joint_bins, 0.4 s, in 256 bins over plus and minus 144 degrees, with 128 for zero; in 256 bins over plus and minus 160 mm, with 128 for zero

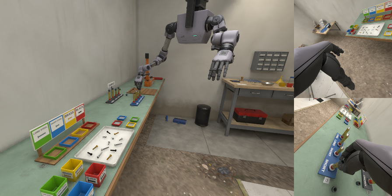R joints -22 28 97 43 -41 -26, 332 -388 93, -2 0 -100, 93 36 -2, 11, tips 14 35 124, 22 61 125, 5 60 124, -12 43 56, -28 39 51. L joints 25 25 91 25 -79 1, 592 425 353, 0 0 -100, -100 0 0, 96, tips 15 12 123, 26 -105 124, 5 -106 125, -16 -106 122, -40 -102 103. Torso joints 717. Base. Camera 1387 642 464, -72 -63 -31, -66 75 2

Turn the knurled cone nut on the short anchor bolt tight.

128 116 126 85 127 182 0 128 126 129 128 129 129 128 130 129 128 128 128 128 128 128 128 128 128 128 128 128 255 128 128 128 128 128 128 128 128 128 128 128 128 128 128 128 128 128 128 128
